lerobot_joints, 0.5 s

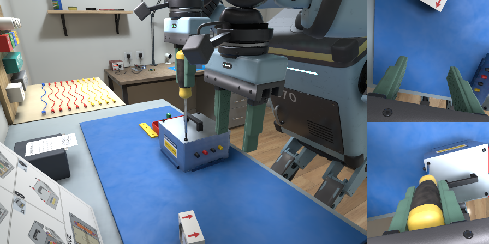R joints 153 -1 -104 59 -56 94 58, 544 31 246, 2 0 -100, 0 -100 0, 29. L joints 149 36 -103 83 -68 96 -133, 560 224 202, 0 -1 -100, 1 -100 1, 55. Torso joints 357. Base. Camera 779 472 365, -42 -81 -40, -88 47 -1
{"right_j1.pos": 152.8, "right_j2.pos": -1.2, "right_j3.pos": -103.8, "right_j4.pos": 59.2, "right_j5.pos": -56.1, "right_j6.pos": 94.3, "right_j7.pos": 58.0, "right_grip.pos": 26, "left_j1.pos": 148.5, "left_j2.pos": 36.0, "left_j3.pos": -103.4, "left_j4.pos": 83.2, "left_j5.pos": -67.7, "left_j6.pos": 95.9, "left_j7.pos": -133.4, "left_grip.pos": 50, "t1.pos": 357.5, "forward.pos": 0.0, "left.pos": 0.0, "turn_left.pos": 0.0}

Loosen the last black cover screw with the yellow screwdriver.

{"right_j1.pos": 157.5, "right_j2.pos": -4.0, "right_j3.pos": -113.9, "right_j4.pos": 57.7, "right_j5.pos": -46.6, "right_j6.pos": 91.6, "right_j7.pos": 121.2, "right_grip.pos": 0, "left_j1.pos": 148.4, "left_j2.pos": 36.0, "left_j3.pos": -103.5, "left_j4.pos": 83.3, "left_j5.pos": -67.7, "left_j6.pos": 95.8, "left_j7.pos": -133.4, "left_grip.pos": 50, "t1.pos": 358.4, "forward.pos": 0.1, "left.pos": -0.1, "turn_left.pos": 0.0}
